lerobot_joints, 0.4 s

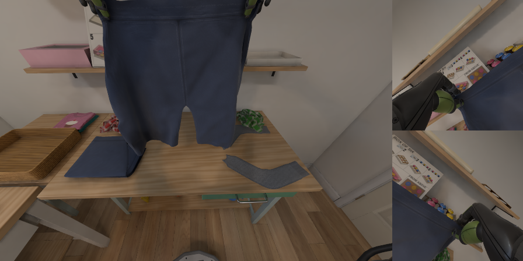R joints -22 144 67 91 87 -71 58, 515 -183 1444, 51 -4 -86, 86 -8 51, 0, tips 15 40 125, 22 51 126, 5 51 126, -12 47 122, -28 49 109. L joints 131 35 -78 86 72 -81 46, 543 147 1442, 51 -4 -86, -86 8 -51, 0, tips 15 -39 125, 21 -53 126, 4 -50 125, -13 -47 122, -27 -49 109. Torso joints 443. Base. Head -7 40. Camera 107 -10 1422, 76 -9 -65, -12 -99 0
{"right_j1.pos": -22.5, "right_j2.pos": 144.3, "right_j3.pos": 66.6, "right_j4.pos": 90.6, "right_j5.pos": 86.8, "right_j6.pos": -70.7, "right_j7.pos": 58.4, "right_grip.pos": 0, "right_thumb_x.pos": 14.8, "right_thumb_y.pos": 40.1, "right_thumb_z.pos": 124.6, "right_index_x.pos": 22.0, "right_index_y.pos": 51.2, "right_index_z.pos": 126.0, "right_middle_x.pos": 4.6, "right_middle_y.pos": 50.7, "right_middle_z.pos": 126.0, "right_ring_x.pos": -12.4, "right_ring_y.pos": 46.8, "right_ring_z.pos": 122.0, "right_little_x.pos": -27.6, "right_little_y.pos": 48.7, "right_little_z.pos": 109.4, "left_j1.pos": 131.0, "left_j2.pos": 35.2, "left_j3.pos": -78.2, "left_j4.pos": 85.5, "left_j5.pos": 71.8, "left_j6.pos": -80.9, "left_j7.pos": 46.4, "left_grip.pos": 0, "left_thumb_x.pos": 15.1, "left_thumb_y.pos": -39.1, "left_thumb_z.pos": 125.2, "left_index_x.pos": 21.0, "left_index_y.pos": -52.7, "left_index_z.pos": 126.3, "left_middle_x.pos": 3.9, "left_middle_y.pos": -50.2, "left_middle_z.pos": 125.3, "left_ring_x.pos": -12.5, "left_ring_y.pos": -47.1, "left_ring_z.pos": 122.1, "left_little_x.pos": -27.5, "left_little_y.pos": -49.0, "left_little_z.pos": 109.3, "t1.pos": 443.3, "forward.pos": 0.0, "left.pos": 0.0, "turn_left.pos": 0.0, "pan.pos": -7.0, "tilt.pos": 40.1}

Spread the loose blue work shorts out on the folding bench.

{"right_j1.pos": -22.6, "right_j2.pos": 144.0, "right_j3.pos": 66.7, "right_j4.pos": 90.9, "right_j5.pos": 86.5, "right_j6.pos": -70.9, "right_j7.pos": 58.6, "right_grip.pos": 0, "right_thumb_x.pos": 19.4, "right_thumb_y.pos": 74.9, "right_thumb_z.pos": 106.6, "right_index_x.pos": 18.3, "right_index_y.pos": 30.3, "right_index_z.pos": 116.0, "right_middle_x.pos": 5.2, "right_middle_y.pos": 39.5, "right_middle_z.pos": 120.5, "right_ring_x.pos": -12.4, "right_ring_y.pos": 46.7, "right_ring_z.pos": 122.0, "right_little_x.pos": -27.5, "right_little_y.pos": 48.7, "right_little_z.pos": 109.4, "left_j1.pos": 130.9, "left_j2.pos": 35.6, "left_j3.pos": -78.2, "left_j4.pos": 86.1, "left_j5.pos": 71.7, "left_j6.pos": -81.0, "left_j7.pos": 46.6, "left_grip.pos": 0, "left_thumb_x.pos": 19.8, "left_thumb_y.pos": -75.9, "left_thumb_z.pos": 106.2, "left_index_x.pos": 19.1, "left_index_y.pos": -29.7, "left_index_z.pos": 116.3, "left_middle_x.pos": 4.8, "left_middle_y.pos": -41.3, "left_middle_z.pos": 120.3, "left_ring_x.pos": -12.5, "left_ring_y.pos": -47.0, "left_ring_z.pos": 122.1, "left_little_x.pos": -27.5, "left_little_y.pos": -49.7, "left_little_z.pos": 109.3, "t1.pos": 468.5, "forward.pos": 0.0, "left.pos": 0.0, "turn_left.pos": 0.0, "pan.pos": -6.8, "tilt.pos": 40.1}
